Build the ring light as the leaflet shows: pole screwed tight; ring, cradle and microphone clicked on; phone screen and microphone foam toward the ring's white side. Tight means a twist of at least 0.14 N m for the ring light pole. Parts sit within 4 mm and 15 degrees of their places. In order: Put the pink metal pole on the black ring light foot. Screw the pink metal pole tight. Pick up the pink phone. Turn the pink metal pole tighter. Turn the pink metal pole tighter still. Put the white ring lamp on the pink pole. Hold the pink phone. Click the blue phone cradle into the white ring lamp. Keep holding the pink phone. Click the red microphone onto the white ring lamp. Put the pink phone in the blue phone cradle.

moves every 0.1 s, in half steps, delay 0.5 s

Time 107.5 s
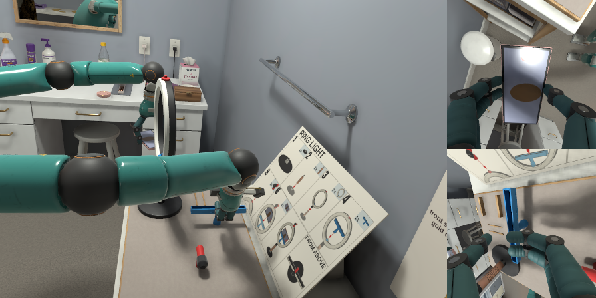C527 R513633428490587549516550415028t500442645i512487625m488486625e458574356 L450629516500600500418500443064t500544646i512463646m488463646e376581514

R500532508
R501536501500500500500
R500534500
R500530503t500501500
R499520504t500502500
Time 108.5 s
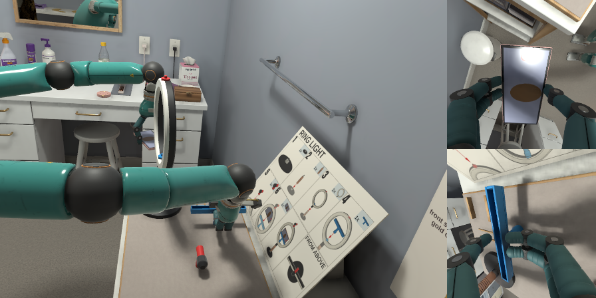C527 R513643430490586549517550415027t500442645i512486625m488486625e459580358 L450629516500600500418500443064t500544646i512463646m488463646e376581514

hold
Rt500517501
Rt500532501
Rt500530500
Rt500523497
R500502500t500525496i500497498m500498499
Rt500529494i500495496m500496497
Rt500533493i500493495m500494496
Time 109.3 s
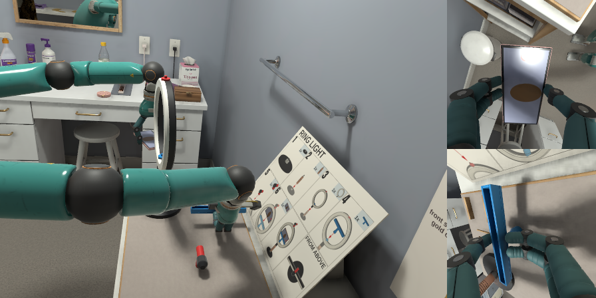C527 R513644430490586549517550415017t500452646i512486625m488486625e459580358 L450629516500600500418500443064t500544646i512463646m488463646e376581514

Rt500536492i500490493m500491495
Rt500537491i500486490m500488492
Rt500537491i500484488m500485490
hold
hold
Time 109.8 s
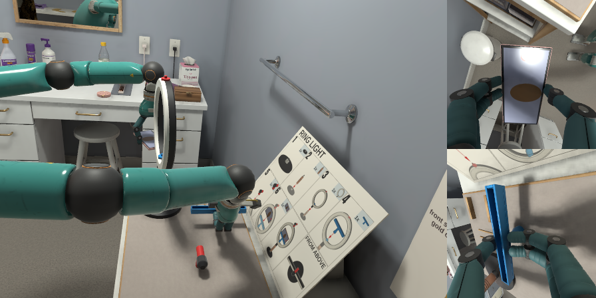C527 R513643431490586550517551416007t500466648i512490627m488489626e459580358 L450629516500600500418500443064t500544646i512463646m488463646e376581514

R499496499
R497482497499502501500
R486470495497510503500
R470466488494520506500
R454462475494528509500
R444460466496534510500e476438421
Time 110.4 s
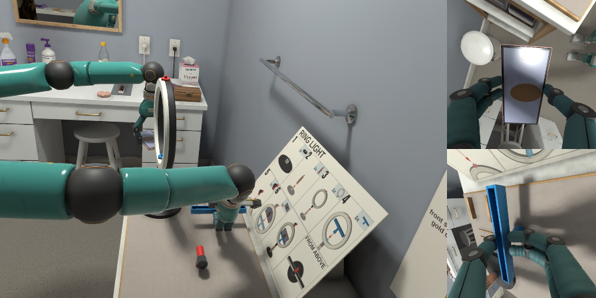C527 R513643430490586549517550415007t500466650i512489628m488489628e458580358 L450629516500600500418500443064t500544646i512463646m488463646e376581514

R437460456497536509500
R430460449497536506500
R423462445499538504500
R416464446500538503500
R410462455499536501500
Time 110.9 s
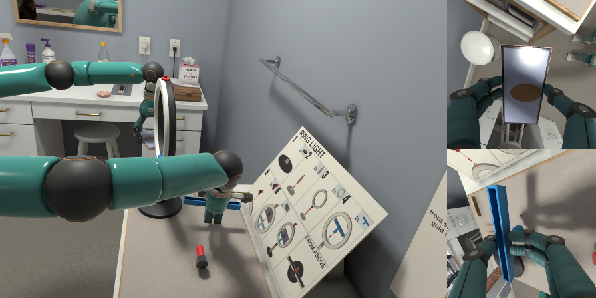C527 R504634425495588547496547412007t500466651i512490629m488489629e455568344 L450629516500600500418500443064t500544646i512463646m488463646e376581514

R407460466497536500500
R404458485497538500500
R404456505497538500500
R409454528496538501500
R417452548496538501500e524466556
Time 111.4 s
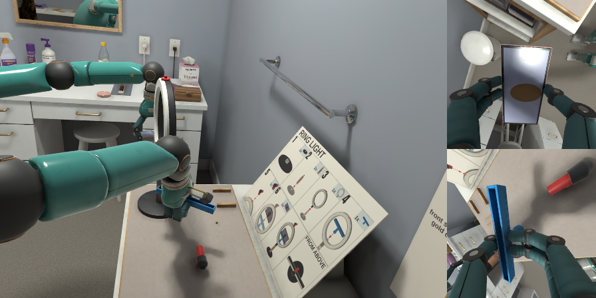C527 R483623411511589545465546418007t500466651i512490629m488489629e443559319 L450629516500600500418500443064t500544646i512463646m488463646e376581514

R428452566494538503500
R442454580494538503500e536450618
R462454591496538501500e528450632
R480460595497538500500
R509466595500536497500
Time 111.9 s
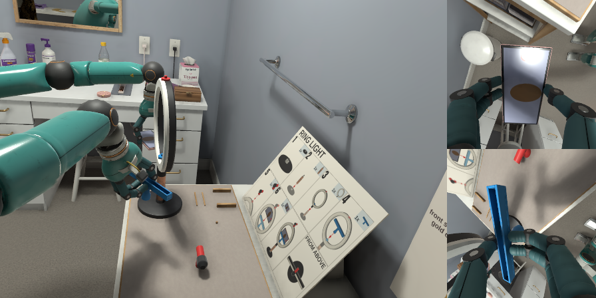C527 R459611414528589535439545434007t500466651i512490629m488489629e440554318 L450629516500600500418500443064t500544646i512463646m488463646e376581514

R534478583500534494500
R552488561501530493500
R557496541504524490500e495496551
R548502522504516490500
R534502511501508493500
